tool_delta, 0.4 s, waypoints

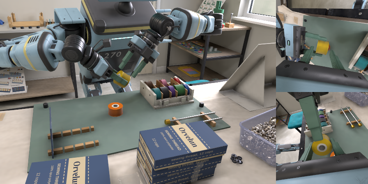R -56 329 790, 74 62 27, 35 0 -94, 55. L -29 297 800, -58 79 -21, 74 61 28, 54. Base. Camera 454, 1 44 90, 100 -2 0

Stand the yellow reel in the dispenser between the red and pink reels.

R500500500500500500493 L499500510501500500500 B500500500
